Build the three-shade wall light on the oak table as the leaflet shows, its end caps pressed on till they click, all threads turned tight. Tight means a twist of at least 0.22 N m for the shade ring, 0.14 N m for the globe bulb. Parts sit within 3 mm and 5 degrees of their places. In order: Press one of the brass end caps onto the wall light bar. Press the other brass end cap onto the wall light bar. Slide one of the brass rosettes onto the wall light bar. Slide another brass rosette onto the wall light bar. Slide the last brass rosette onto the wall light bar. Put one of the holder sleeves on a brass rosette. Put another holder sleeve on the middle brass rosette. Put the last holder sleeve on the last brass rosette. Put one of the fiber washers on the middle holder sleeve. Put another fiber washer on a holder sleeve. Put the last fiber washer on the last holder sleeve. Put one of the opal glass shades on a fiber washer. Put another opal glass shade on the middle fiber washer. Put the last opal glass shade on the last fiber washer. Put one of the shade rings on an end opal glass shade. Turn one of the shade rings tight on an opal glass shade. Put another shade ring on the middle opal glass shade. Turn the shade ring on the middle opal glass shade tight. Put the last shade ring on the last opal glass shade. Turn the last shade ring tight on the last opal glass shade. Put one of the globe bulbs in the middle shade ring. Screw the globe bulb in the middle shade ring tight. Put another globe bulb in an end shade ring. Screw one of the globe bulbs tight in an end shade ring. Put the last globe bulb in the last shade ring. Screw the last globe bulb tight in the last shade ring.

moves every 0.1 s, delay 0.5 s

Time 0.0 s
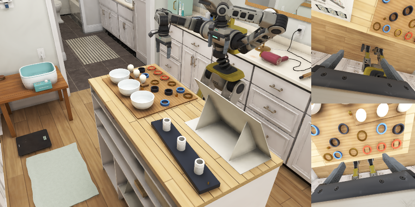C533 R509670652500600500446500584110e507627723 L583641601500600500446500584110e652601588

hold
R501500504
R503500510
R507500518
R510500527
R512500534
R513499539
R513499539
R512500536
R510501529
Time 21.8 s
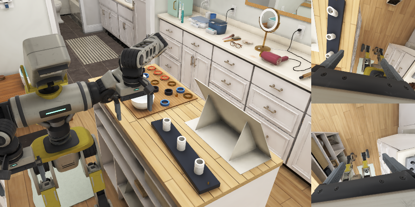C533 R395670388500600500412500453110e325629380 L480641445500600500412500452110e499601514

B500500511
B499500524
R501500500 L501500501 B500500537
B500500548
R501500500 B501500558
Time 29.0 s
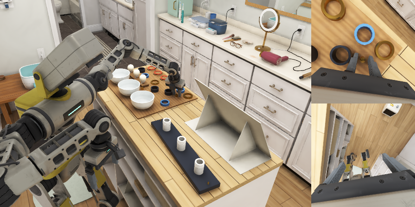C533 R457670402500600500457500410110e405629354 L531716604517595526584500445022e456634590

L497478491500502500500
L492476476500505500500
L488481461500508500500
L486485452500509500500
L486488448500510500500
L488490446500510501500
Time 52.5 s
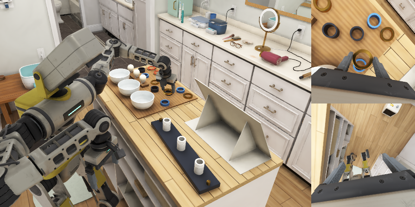C533 R457670402500600500457500410110e405629354 L517700587515595528587500451059e441636594

L504494447
L505493447
L506494447e545523471
L507496447
L509498447
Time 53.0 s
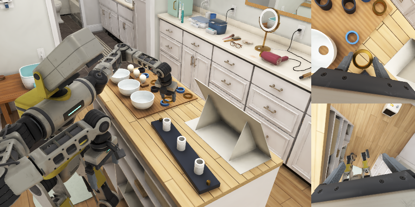C533 R457670402500600500457500410110e405629354 L516697558515595527587500451059e454642592

L509500447e537506460
L510500447e533492460
L512499447e530487457
L513500447e526483456
L513500448e522481455
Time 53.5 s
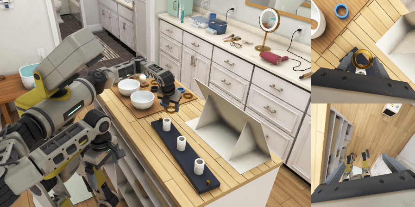C533 R457670402500600500457500410110e405629354 L519694529515595527587500451059e478655577

Re500500500 L515499449e517478454
L516500449e513475452
L517500449e509479450
L518499449
L519499450
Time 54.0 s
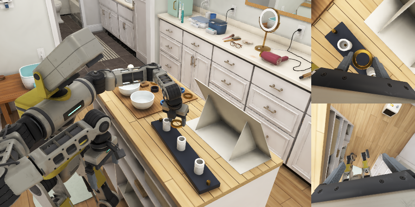C533 R457670402500600500457500410110e405629354 L525694500515595528587501451059e496652553

L520501451
L520502454
L518502458
L514504469
L509506480
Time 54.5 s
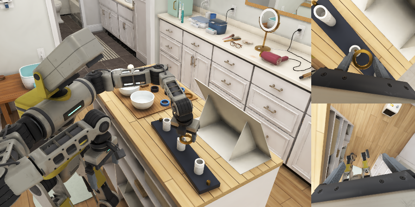C533 R457670402500600500457500410110e405630354 L534693473515595528587501452059e503642526

L505504491
hold
hold
hold
hold
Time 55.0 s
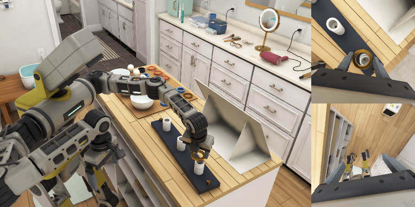C533 R457670402500600500457500410110e405630354 L543694449515595528587500452059e498643496

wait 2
L500504500
L499509499
L499511499
L500512499
L500517500
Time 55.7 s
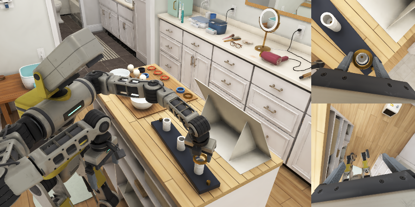C533 R457670402500600500457500410110e405630354 L545695447515595527587500451059e497644493

L500522500
L500523500
L500521500
L500517500
L500512500
